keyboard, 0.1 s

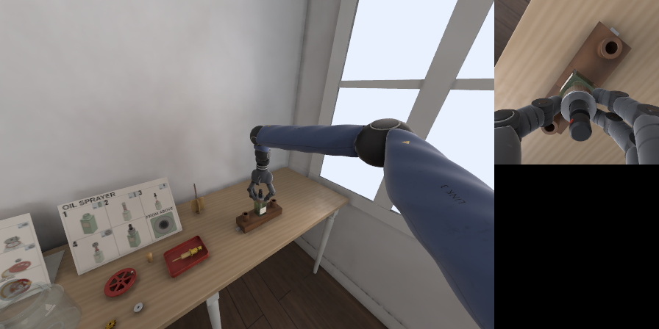R 74 559 729, 0 100 1, -92 0 40, 35, tips 0 -29 176, 15 30 178, -15 28 178. Base. Camera 715, 0 44 90, 100 0 0

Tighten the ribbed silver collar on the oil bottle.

> f1 e7 x15
